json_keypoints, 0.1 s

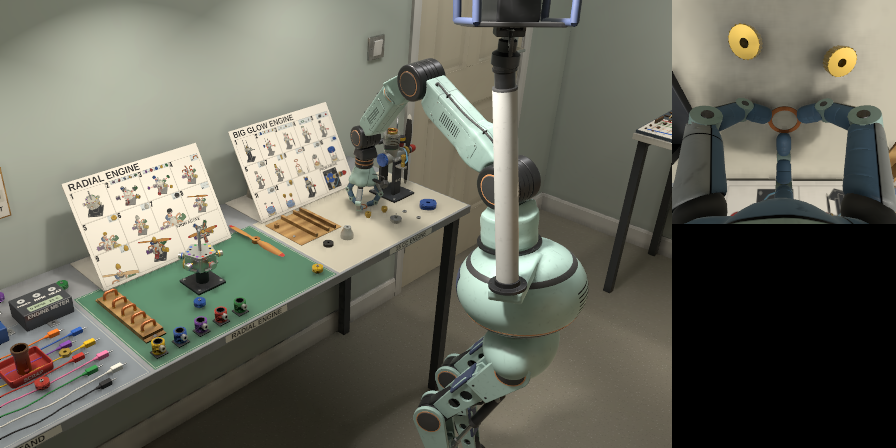R 488 -259 799, 1 0 -100, 74 67 1, 32, tips 0 -23 132, 21 12 132, -21 12 133. Base. Camera -357 1651 1871, 39 -79 -48, -89 -45 2
{"arm": {"points": [486.3, -258.4, 919.3, 468.5, -276.1, 799.2, 507.0, -241.5, 799.5], "thumb": [0.0, -23.5, 132.3], "index": [21.0, 12.2, 132.3], "middle": [-20.9, 11.7, 132.6]}, "base": [0.0, 0.0, 0.000]}

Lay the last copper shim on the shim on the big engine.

{"arm": {"points": [486.1, -259.4, 918.2, 473.7, -272.0, 798.1, 501.0, -247.4, 798.3], "thumb": [0.0, -19.5, 131.1], "index": [16.9, 9.1, 130.2], "middle": [-15.9, 9.7, 130.5]}, "base": [0.1, 0.1, 0.000]}
